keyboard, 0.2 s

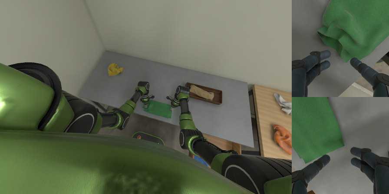R 251 922 330, 9 99 14, 52 -17 84, 39, tips 0 -29 145, 12 28 147, -12 28 147. L -14 957 359, -5 100 1, 23 2 -97, 38, tips 0 28 145, 12 -27 147, -12 -27 147. Base. Head 18 66. Camera 1804, 0 91 41, 100 0 0

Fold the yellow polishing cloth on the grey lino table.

R> r1 e1 L> r1
